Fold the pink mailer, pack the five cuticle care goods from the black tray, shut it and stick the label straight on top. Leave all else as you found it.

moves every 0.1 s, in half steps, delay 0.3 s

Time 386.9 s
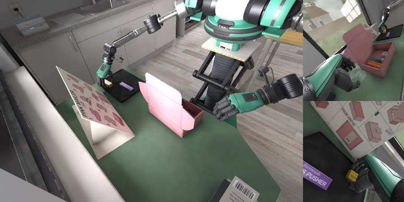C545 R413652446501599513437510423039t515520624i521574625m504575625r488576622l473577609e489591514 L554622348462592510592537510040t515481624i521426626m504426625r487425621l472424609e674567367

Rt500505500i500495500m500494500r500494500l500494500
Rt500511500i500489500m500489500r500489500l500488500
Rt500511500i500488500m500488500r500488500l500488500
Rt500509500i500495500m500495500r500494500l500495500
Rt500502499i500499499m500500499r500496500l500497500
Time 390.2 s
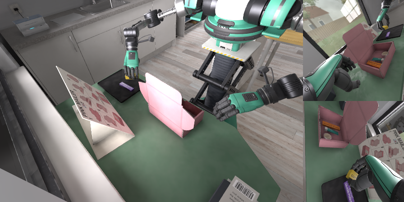C545 R466626427492599511501511401023t515527624i521566625m504565625r487564622l473562609e490586526 L554622348462592510592537510040t515481624i521426626m504426625r487425621l472424609e674567367

R580500432500460500500
R568500419500460500500
R561500409499460499500
R555502406499462499500
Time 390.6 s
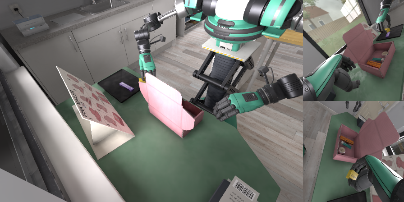C545 R486626417490599508529510405023t514527624i521565625m504565625r488564622l473562609e489589519 L554622348462592510592537510040t515481624i521426626m504426625r487425621l472424609e674567367

R551516408500464500500
R544534415500466500500
R526564440499478499500
R509586467497490500500
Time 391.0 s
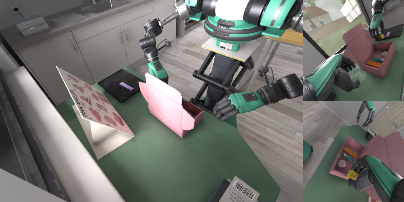C545 R497627398489599505554511417023t514527624i521565625m504565625r488564622l473562609e490592499 L554622348462592510592537510040t515481624i521426626m504426625r487425621l472424609e674567367

R498590487499496501500
R496578496
R496564499
R496550499e507512501
